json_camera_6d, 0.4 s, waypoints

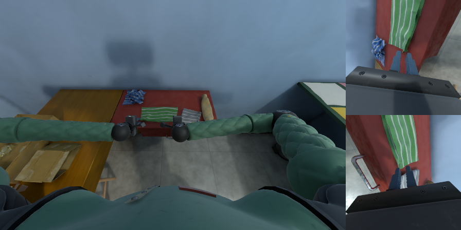R 15 39 758, -10 -23 97, 1 -97 -23, 15. L -229 38 759, 11 -22 97, -1 98 22, 15. Base. Head 0 52. Camera 1435, 0 -62 -79
{"right": {"position": [0.015, 0.039, 0.758], "rotation": [-0.995, 0.009, -0.096, 0.014, -0.973, -0.231], "gripper": 0.015}, "left": {"position": [-0.229, 0.038, 0.759], "rotation": [0.994, 0.034, -0.102, -0.011, 0.975, 0.221], "gripper": 0.015}, "base": [0.000, 0.000, 0.000], "head": [-0.001, 0.900]}

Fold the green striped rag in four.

{"right": {"position": [0.013, 0.030, 0.738], "rotation": [-0.996, 0.001, -0.085, 0.012, -0.989, -0.147], "gripper": 0.015}, "left": {"position": [-0.228, 0.029, 0.738], "rotation": [0.996, 0.030, -0.088, -0.018, 0.990, 0.137], "gripper": 0.015}, "base": [0.000, 0.000, 0.000], "head": [0.001, 0.899]}
